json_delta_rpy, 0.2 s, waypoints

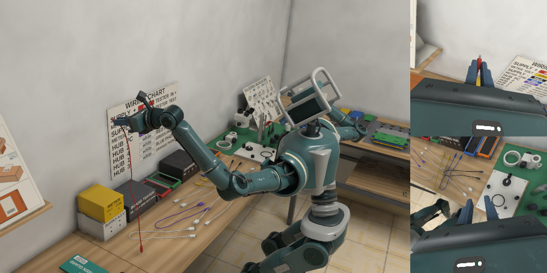R 292 -390 259, 54 39 -74, 59 -81 -1, 26. L 499 627 554, 95 11 -28, 12 -99 2, 9. Base. Camera -373 1526 1087, 46 -78 -43, -85 -53 4

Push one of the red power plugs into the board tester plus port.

{"right": {"position": {"x": 0.0, "y": -0.1, "z": -0.1}}, "left": {"position": {"x": 12.8, "y": -2.7, "z": 21.3}, "rotation": {"roll": 1.2, "pitch": -2.0, "yaw": -4.8}, "grip": 0.00}, "base": {"forward": 0.1, "left": 0.0, "turn_left": 0.0}}
